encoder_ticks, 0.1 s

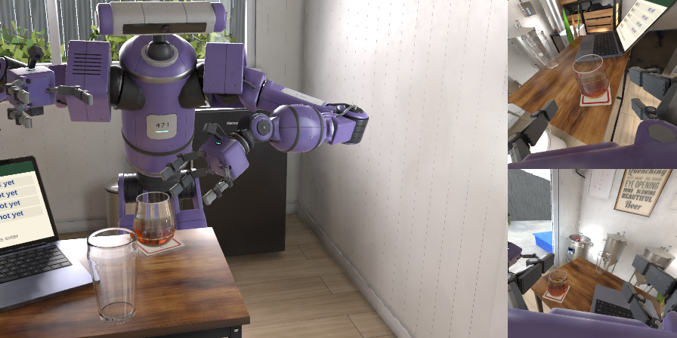R joints -18 78 64 144 -104 26 26, 491 -241 1206, 85 51 -16, 51 -86 -2, 128. L joints 58 74 -31 137 -119 37 17, 517 12 998, 45 -76 -47, -86 -50 0, 128. Torso joints 396. Camera 1777 -131 1468, -92 22 -31, 23 97 1
1846,2939,2780,3684,868,2343,2344,128,2703,2886,1691,3605,694,2473,2243,128,396

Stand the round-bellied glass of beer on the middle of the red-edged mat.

1847,2939,2780,3684,867,2345,2346,128,2729,2950,1711,3625,786,2494,2229,128,396
